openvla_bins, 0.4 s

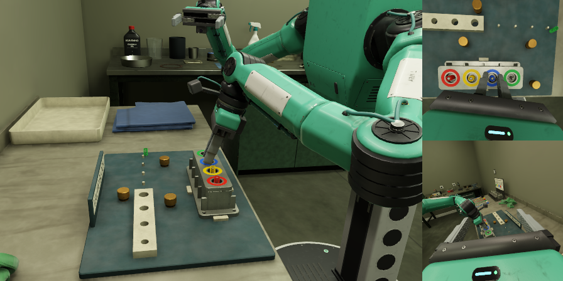R -41 -322 992, -17 47 -87, -99 -10 13, 110. L -5 35 831, -37 87 33, -2 -36 93, 21. Camera 424, 3 -93 -36

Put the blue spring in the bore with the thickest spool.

128 128 128 128 128 128 255 122 104 125 128 130 128 50
